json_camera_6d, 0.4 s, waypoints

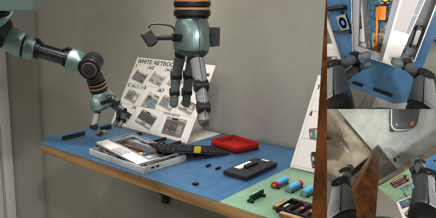R 46 -3 811, 0 98 20, -21 -20 96, 126, tips 0 -75 146, 12 74 147, -12 74 147. L -172 72 1603, 23 88 41, -67 44 -59, 40, tips 0 28 130, 12 -29 132, -12 -28 132. Base. Camera 467, 0 -98 -20
{"right": {"position": [0.046, -0.003, 0.811], "rotation": [-0.977, 0.042, -0.210, -0.214, -0.200, 0.956], "gripper": 0.126, "thumb": [0.000, -0.075, 0.146], "index": [0.012, 0.074, 0.147], "middle": [-0.012, 0.074, 0.147]}, "left": {"position": [-0.172, 0.072, 1.603], "rotation": [0.704, 0.141, -0.696, -0.673, 0.444, -0.592], "gripper": 0.040, "thumb": [0.000, 0.028, 0.130], "index": [0.012, -0.029, 0.132], "middle": [-0.012, -0.028, 0.132]}, "base": [0.000, 0.000, 0.000]}

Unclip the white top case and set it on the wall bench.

{"right": {"position": [0.047, -0.002, 0.810], "rotation": [-0.977, 0.042, -0.209, -0.214, -0.201, 0.956], "gripper": 0.126, "thumb": [0.000, -0.075, 0.146], "index": [0.012, 0.074, 0.147], "middle": [-0.012, 0.074, 0.147]}, "left": {"position": [-0.170, 0.073, 1.603], "rotation": [0.706, 0.140, -0.695, -0.672, 0.445, -0.592], "gripper": 0.041, "thumb": [0.000, 0.030, 0.129], "index": [0.012, -0.029, 0.131], "middle": [-0.012, -0.028, 0.131]}, "base": [0.000, 0.000, 0.000]}
